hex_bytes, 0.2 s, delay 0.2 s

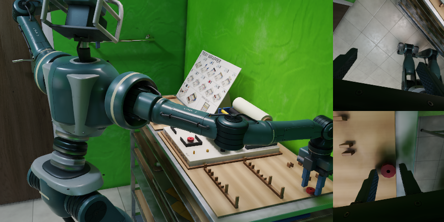R 479 608 894, 0 100 0, 48 0 -88, 40. L -364 312 1629, 0 100 0, 75 0 -66, 110. Base. Camera 640, 1 37 93, 100 -3 0

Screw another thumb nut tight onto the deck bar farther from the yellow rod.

800802809800800800A35800800800800800800000800800800
